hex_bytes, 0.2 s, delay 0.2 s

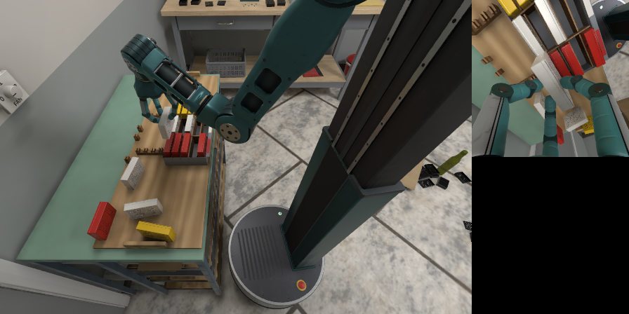R -246 470 547, 2 100 0, 47 -1 -88, 27, tips 0 -20 152, 22 13 153, -17 10 152. Base. Camera 1505, -1 78 62, 100 1 0

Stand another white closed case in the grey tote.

8D67198B880480B7CBEA9800800800800800800800800800800800800
